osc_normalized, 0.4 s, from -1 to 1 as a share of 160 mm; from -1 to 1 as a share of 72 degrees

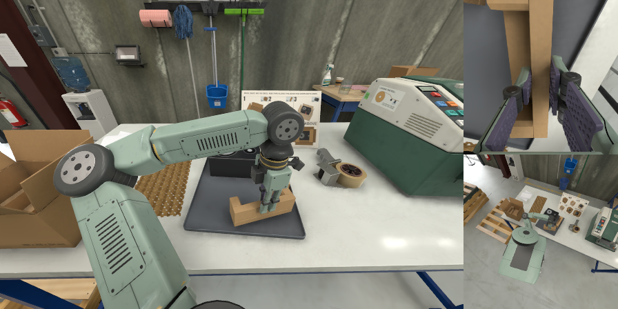R 501 -172 89, -1 0 -100, -100 -6 1, 19. Base. Head -12 35. Camera 242 -18 457, 80 -17 -57, -21 -98 0

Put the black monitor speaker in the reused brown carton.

[-0.003, -0.004, -0.095, 0.002, -0.001, -0.002, 0.40, 0.000, 0.000, 0.000, 0.000, 0.000]
